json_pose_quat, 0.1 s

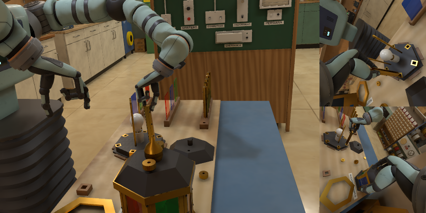R 410 -251 289, 0 0 -100, 80 60 0, 40, tips 13 3 104, 13 75 105, 5 37 62. L 476 67 166, 1 -21 -98, 100 4 0, 0, tips 13 -28 104, 14 -45 106, 5 -38 53. Base. Camera 731 -760 491, -24 91 -35, 97 22 -8
{"right": {"position": [0.410, -0.251, 0.289], "rotation": [0.000, -0.447, -0.895, -0.001], "gripper": 0.040, "thumb": [0.013, 0.003, 0.104], "index": [0.013, 0.075, 0.105], "middle": [0.005, 0.037, 0.062]}, "left": {"position": [0.476, 0.067, 0.166], "rotation": [0.076, 0.690, 0.716, -0.074], "gripper": 0.000, "thumb": [0.013, -0.028, 0.104], "index": [0.014, -0.045, 0.106], "middle": [0.005, -0.038, 0.053]}, "base": [0.000, 0.000, 0.000]}

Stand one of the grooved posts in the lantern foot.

{"right": {"thumb": [0.013, 0.003, 0.105]}, "left": {"position": [0.477, 0.068, 0.162], "thumb": [0.014, -0.038, 0.101], "index": [0.016, -0.034, 0.102]}}
